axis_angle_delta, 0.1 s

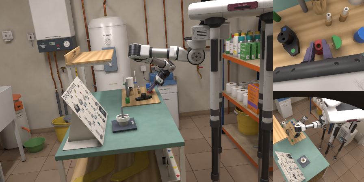R 604 -164 44, 67 23 -71, 33 -94 0, 21. Base. Camera -5 1573 572, 37 -89 -28, -93 -35 -10

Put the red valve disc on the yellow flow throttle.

position: 0.1 0.1 1.3; rotation: -0.08 -0.69 0.71 0.1; gripper: 1.6
base: 0.0 0.0 0.0
